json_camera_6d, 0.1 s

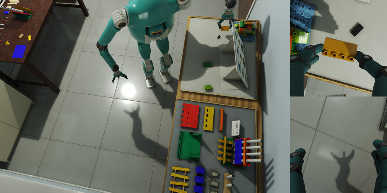R -264 -179 2269, 10 41 91, 96 -29 3, 126, tips 0 -75 146, 12 74 147, -12 74 147. L 653 -573 1767, 15 44 89, -99 13 10, 63, tips 0 39 145, 12 -35 149, -12 -47 147. Base. Camera 2304, -10 -40 -91
{"right": {"position": [-0.264, -0.179, 2.269], "rotation": [-0.277, -0.866, 0.416, 0.956, -0.292, 0.029], "gripper": 0.126, "thumb": [0.000, -0.075, 0.146], "index": [0.012, 0.074, 0.147], "middle": [-0.012, 0.074, 0.147]}, "left": {"position": [0.653, -0.573, 1.767], "rotation": [0.071, 0.890, -0.450, -0.986, 0.130, 0.100], "gripper": 0.063, "thumb": [0.000, 0.039, 0.145], "index": [0.012, -0.035, 0.149], "middle": [-0.012, -0.047, 0.147]}, "base": [0.000, 0.000, 0.000]}

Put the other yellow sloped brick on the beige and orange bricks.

{"right": {"position": [-0.264, -0.179, 2.270], "rotation": [-0.278, -0.866, 0.415, 0.956, -0.292, 0.030], "gripper": 0.126, "thumb": [0.000, -0.075, 0.146], "index": [0.012, 0.074, 0.147], "middle": [-0.012, 0.074, 0.147]}, "left": {"position": [0.693, -0.600, 1.760], "rotation": [-0.007, 0.895, -0.445, -0.988, 0.062, 0.140], "gripper": 0.048, "thumb": [0.000, 0.025, 0.143], "index": [0.012, -0.017, 0.146], "middle": [-0.012, -0.048, 0.147]}, "base": [0.000, 0.000, 0.000]}
